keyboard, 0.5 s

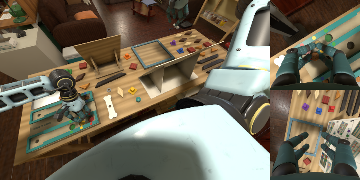R 239 265 615, 27 94 21, 61 0 -79, 32, tips 19 -24 131, 19 24 131, -19 24 131, -19 -24 131. L -281 471 99, -8 91 -41, -99 -2 14, 0, tips 19 10 128, 19 -5 127, -19 -17 130, -19 18 131. Base. Camera 557, 0 88 48, 100 0 0

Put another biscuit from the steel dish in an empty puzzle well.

L> d15 f13 s5 q2
